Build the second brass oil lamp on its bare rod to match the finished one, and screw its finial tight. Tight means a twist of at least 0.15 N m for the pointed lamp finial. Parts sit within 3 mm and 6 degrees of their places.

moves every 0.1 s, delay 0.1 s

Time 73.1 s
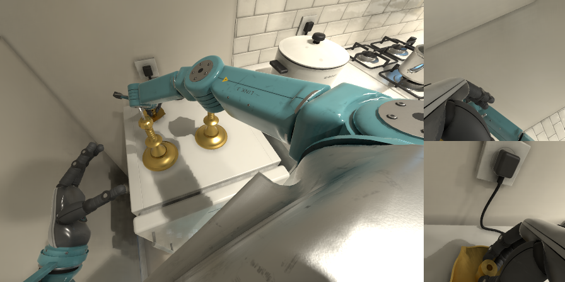C553 R434629388471595511537500593016t515528624i524560626m506559625e498555327 L449568285570465562567500425096t515512623i521394624m504394625e439606168 E457553

R501473495t502516496m500493497
R502464492t502517495i498489496
R502458489
R503452485500499500500
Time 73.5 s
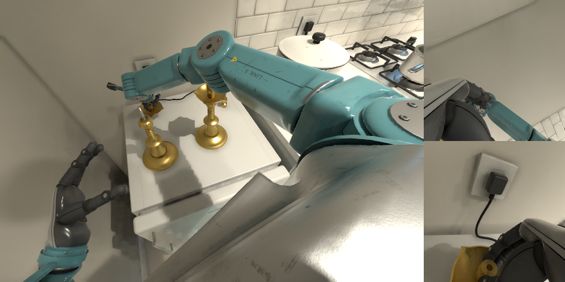C553 R435617385471595512537500593016t514528624i524560626m506559625e502545333 L449568285570465562566500425096t515512623i521394624m504394625e439606168 E457553

R503448480500497500500e518462512
R504447477500496500500e519461509
R506448475499496500500e518463506
R507449472499495500500e518465504
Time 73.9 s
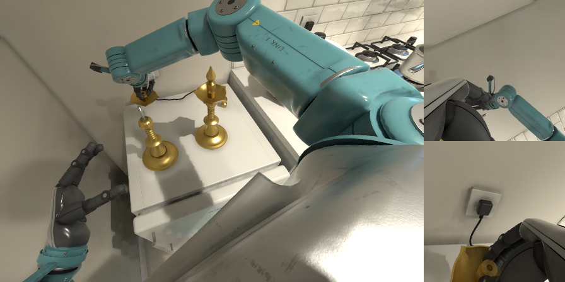C553 R436596376470595511533499594016t514528624i524560626m506559625e510530337 L449568285570465562566500425096t515512623i521394624m504394625e439606168 E457553

R508451469500494500500
R509454467500494499500
R511456465499494499500
R512459461499494500500e517473497
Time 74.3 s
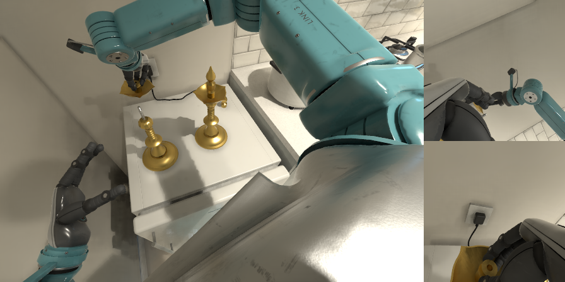C553 R440576363470595509525499597016t514528624i524560626m506559625e518517339 L449568285570465562566500425096t515512623i521394624m504394625e439606168 E457553

R514464458499494500500e516475496
R515473458500495500500e512481496
R515482460500496500500e509487497
R513493465499497499500e504491497
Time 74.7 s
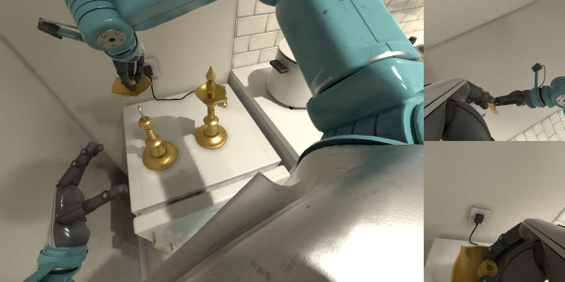C553 R446563346469595507518499598016t514528624i524560626m506559625e525507337 L449568285570465562566500425096t515512623i521394624m504394625e439606168 E457553

R510501472499498499500e501494498
R506506481499498500500
R503506489
R502504495
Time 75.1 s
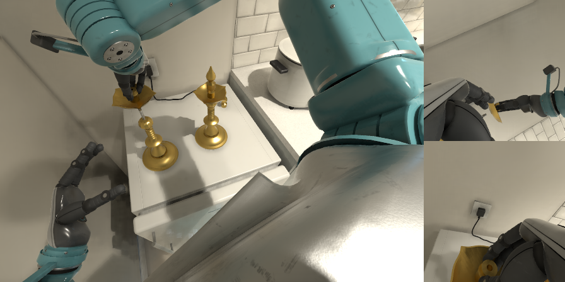C553 R450564335469595505515500599016t514528624i524560626m506559625e526504337 L449568285570465562566500425096t515512623i521394624m504394625e439606168 E457553

hold
Rt504517495
hold
R500500500500501499500
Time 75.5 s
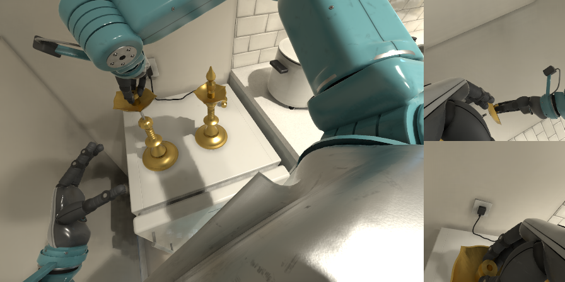C553 R450565335469595505514500599016t514528624i524560626m506559625e526505337 L449568285570465562566500425096t515512623i521394624m504394625e439606168 E457553

R500501501501504497500
R499503501502507496500
R499504500501505497500
R500504500
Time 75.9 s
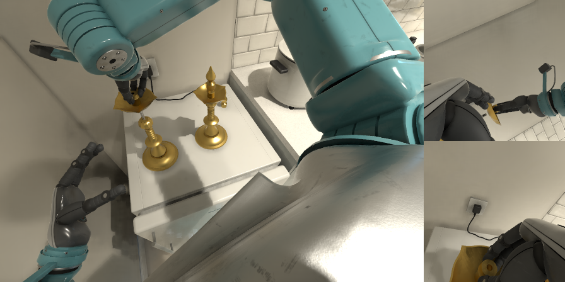C553 R450566335473596508521498598016t515528624i524560626m506559625e523505336 L449568285570465562567500425096t515512623i521394624m504394625e439606168 E457553

R501503500
R501503500
R500503500
R500503500
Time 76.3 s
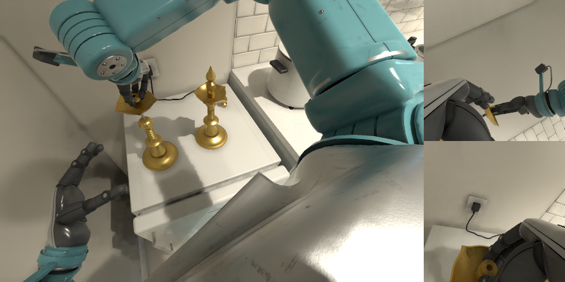C553 R450568335474596508521498598016t515528624i524560626m506559625e521506336 L449568285570465562567500425096t515512623i521394624m504394625e439606168 E457553

R500502500
hold
hold
hold
R500503499501500500500
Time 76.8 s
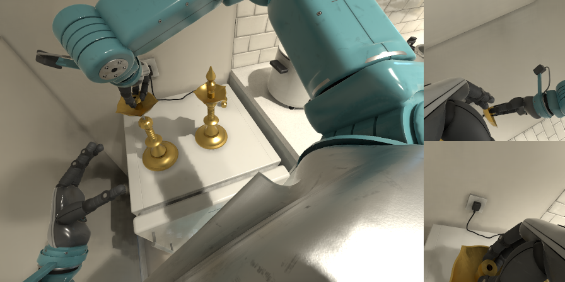C553 R450569335474596508521498598016t515528624i524560626m506559625e521506336 L449568285570465562567500425096t515512623i521394624m504394625e439606168 E457553

R501507499
R501512500500499500500
R501515500500498500500
R501516500
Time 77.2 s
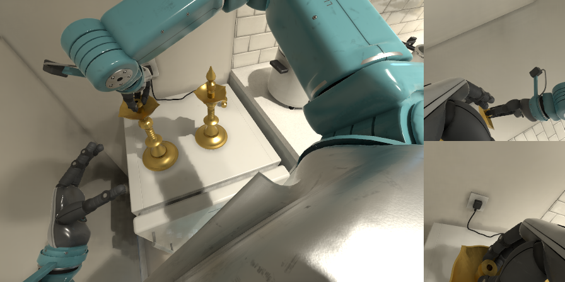C553 R450573335474596508520497598016t515528624i524560626m506559625e520508336 L449568285570465562567500425096t515512623i521394624m504394625e439606168 E457553

R501514499e496504500
R500510499
R501506499
R501503500
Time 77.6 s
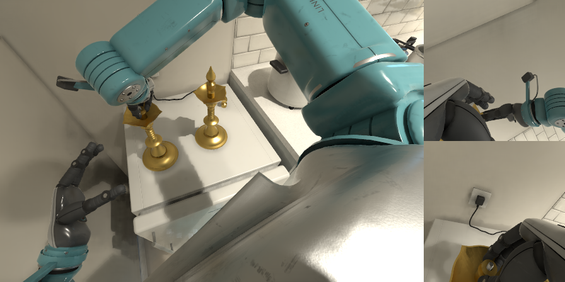C553 R450579335474596508519497598016t515528624i524560626m506559625e519510337 L449568285570465562567500425096t515512623i521394624m504394625e439606168 E457553

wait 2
R500500500t501509498i499494498m500497499
R500500500500499500500t499500500i500499500m500499500
Rt500499500i500501500m500501500
Rt500499500i500502500m500502500
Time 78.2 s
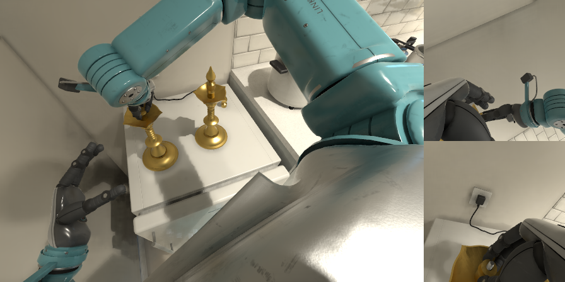C553 R450579335474596508519497598018t515527624i524561626m506559626e519511337 L449568285570465562567500425096t515512623i521394624m504394625e439606168 E457553

Rt500498500i500502500m500503500
R501499500t500498500i500503500m500503500
R503491502t500492500i500510500m500511500
R506482507500499500500t500488500i500515499m500515500
R514479519500494499500t500485500i500517499m500518500
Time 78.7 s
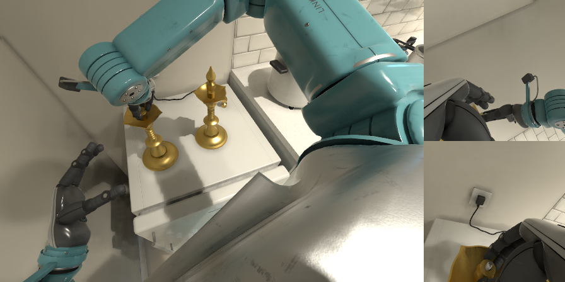C553 R451578335474596508518497598026t515524624i524566626m506564625e520510337 L449568285570465562567500425096t515512623i521394624m504394625e439606168 E457553

R521481532500488498500t500490500
R525490541500484498500t500496500e557502508
R526498545500482498500e559510506
R526504546500482498500t500501500e555516503
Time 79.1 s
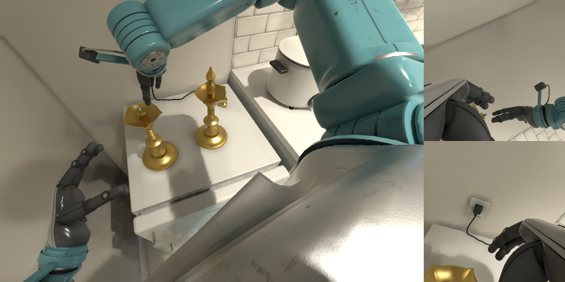C553 R459571347475597504503497600056t515510625i524582625m506581625e538509340 L449568285570465562566500425096t515512623i521394624m504394625e439606168 E457553

R526508546500482498500e549519500
R527511545500482497500e544517497
R528513545500482497500
R527514544501482497500
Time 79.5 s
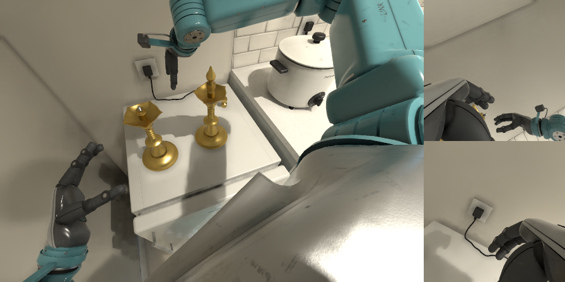C553 R470574366478598497477498597056t515511624i524582625m506582625e559516340 L449568285570465562566500425096t515512623i521394624m504394625e439606168 E457553

R528516543501482497500
R528517541501483497500
R529518539502483497500
R529518536503483496500e505508499
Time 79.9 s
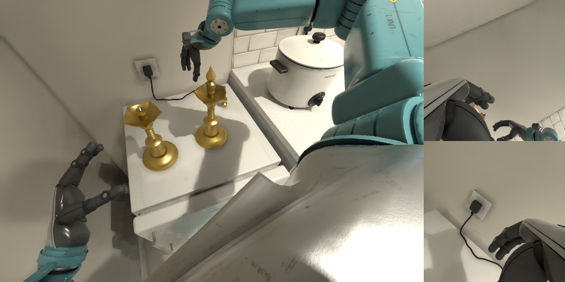C553 R482580384484598492453499588056t515511624i524582625m506582625e569523338 L449568285570465562567500425096t515512623i521394624m504394625e439606168 E457553

R529519534503484496500e501507501
R530520532503485496500
R533524530504484495500
R534528526505484495500
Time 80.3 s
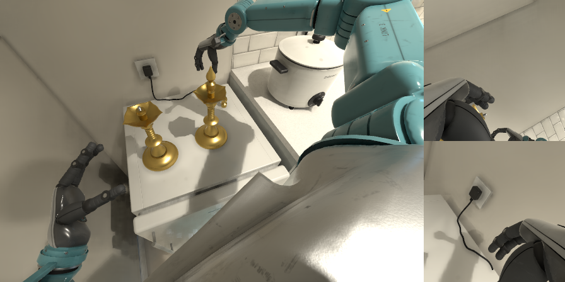C553 R495589399491599492433500575056t515511624i524582625m506582625e570527339 L449568285570465562567500425096t515512623i521394624m504394625e439606168 E457553

R534532520505485495500
R531537512505486496500
R527539506504488497500
R520536502503493498500
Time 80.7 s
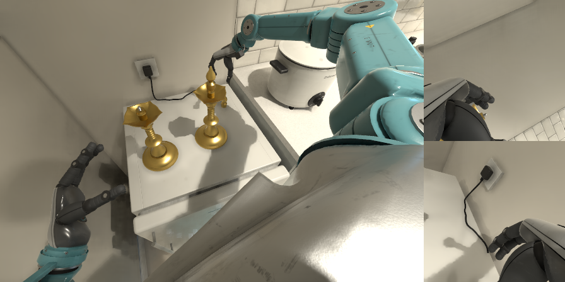C553 R510602407498600498419500558056t515511624i524582625m506582625e570535339 L449568285570465562567500425096t515512623i521394624m504394625e439606168 E457553

R513528500502497499500
R506516499
hold
hold
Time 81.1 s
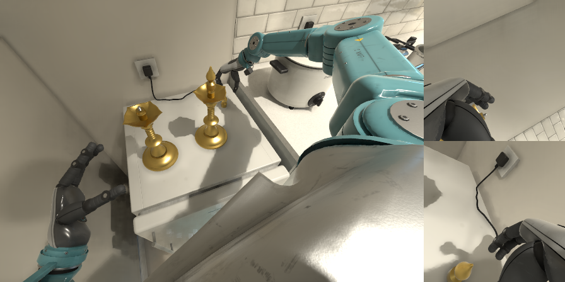C553 R516614408500600500415500553056t515511624i524582625m506582625e570540339 L449568285570465562567500425096t515512623i521394624m504394625e439606168 E457553

hold
R498514497t500503500i500497500m500497500
R497528494t500505500i500495500m500495500e493508502
R496532493t500505500i500495500
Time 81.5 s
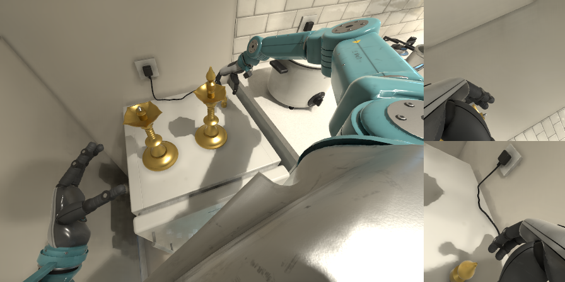C553 R516618407500600500415500553053t515512625i524581625m506581625e569541339 L449568285570465562566500425096t515512623i521394624m504394625e439606168 E457553

R496528495t500504500i500495500m501495500
R497524495t500504500i500495500m501495500
R498521495t500504500i500495500m500495500
R498516497t500504500i500495500m500495500
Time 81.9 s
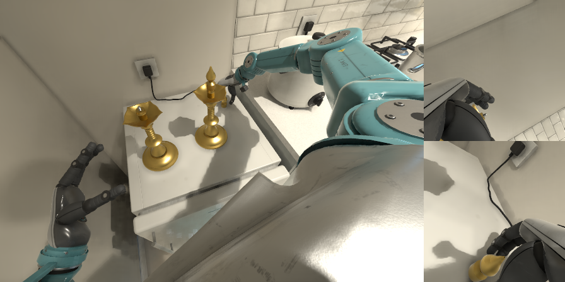C553 R514630405500600500415500553042t515518625i524575625m507574625e566546340 L449568285570465562567500425096t515512623i521394624m504394625e439606168 E457553

R498511498t500504500i500495500m500495500
R499505499t500504500i500495500m500495500
Rt500505500i500495500m500495500
R500500500t500505500i500495500m500494500
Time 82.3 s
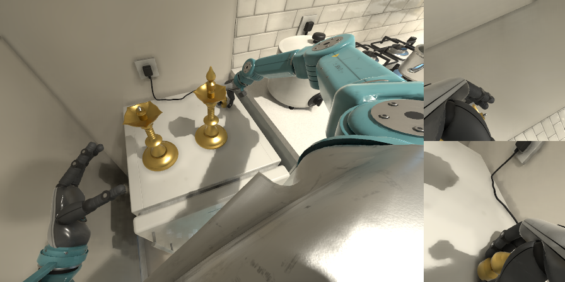C553 R514634404500600501415500553031t515522625i524568625m507568626e565549339 L449568285570465562567500425096t515512623i521394624m504394625e439606168 E457553

Rt500505500i500495500m500495500
Rt500505500i500495500m500499500
Rt500505500i500495500
Rt500503499i499499500m500497499
Rt500508498i499497499m500494498
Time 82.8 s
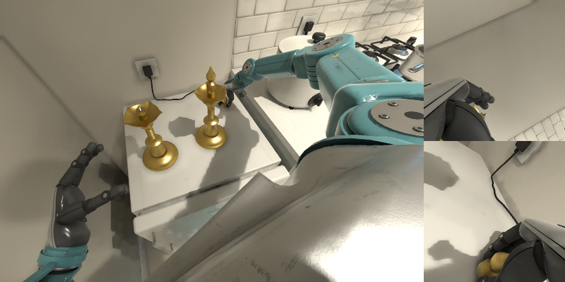C553 R514633404500600501415500553022t515527625i525563626m507565626e565549339 L449568285570465562566500425096t515512623i521394624m504394625e439606168 E457553

Rt501510497i499496498m500493497
Ri499495498
Rt501511497i499494498m499493498
hold
Ri499495499
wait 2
R498497502
R496493505
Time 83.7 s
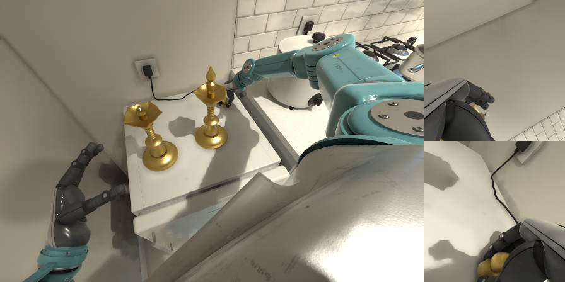C553 R514634404500600501415500553020t516528624i524563625m506563626e565549339 L449568285570465562567500425096t515512623i521394624m504394625e439606168 E457553

R490486508t500511497i499494498
R485481510500501500500t500513497m500492497
R478476512500503500500t500514496i499493498
R472473514500504500500t501515496
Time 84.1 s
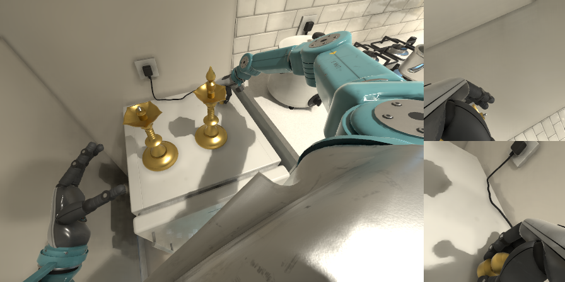C553 R510629407500600500415500553020t515528624i524563625m506563626e562547341 L449568285570465562567500425096t515512623i521394624m504394625e439606168 E457553

R464471513500506500500m500492497e472484508
R459470510500508500500e470480507
R457470505500509500500e471478505
R458472499500509500500e475479503
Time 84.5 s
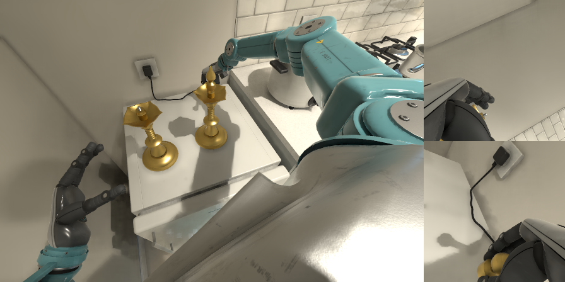C553 R496617412500600500420500560020t515528624i524562625m507563626e551541344 L449568285570465562567500425096t515512623i521394624m504394625e439606168 E457553

R458472492501509500500e482479501
R458471485501508500500e487481500
R459470477e490482500 Le504501500
R462470471500500500500e494483499
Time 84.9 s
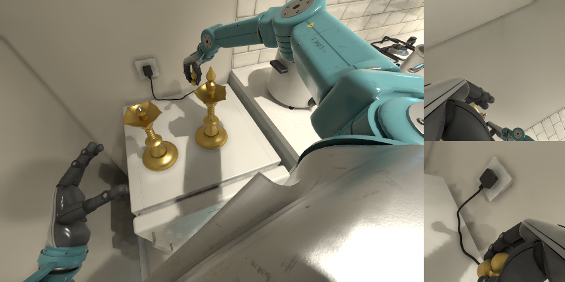C553 R478605409501600501428500570020t515528624i524562625m507563626e543533344 L449568285570465562566500425096t515512623i521394624m504394625e439606168 E457553

R467471465499495500500
R472470461499492500500
R476471457500488500500
R480473454500485500500
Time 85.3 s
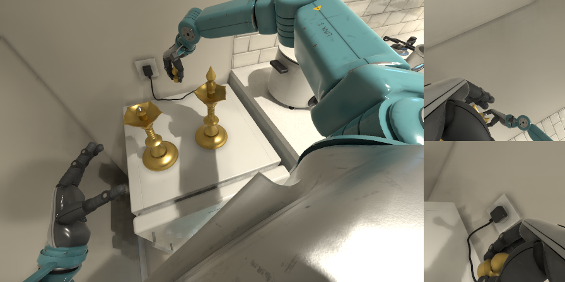C553 R463593395501600501425500566020t515528624i524562625m507563626e541525344 L449568285570465562566500425096t515512623i521394624m504394625e440606168 E457553

R484474453499484500500
R487474451499482500500e508486497
R490476450499481500500e507486497
R493477449499481500500
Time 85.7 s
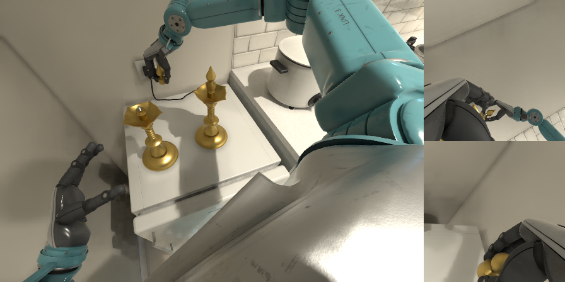C553 R455582376500600501411500546020t515528624i524562625m507563626e544519343 L449568285570465562566500425096t515512623i521394624m504394625e440606168 E457553

R494479449499480500500
R495480450499480500500
R496483453499482500500
R497486456499484500500e499493498
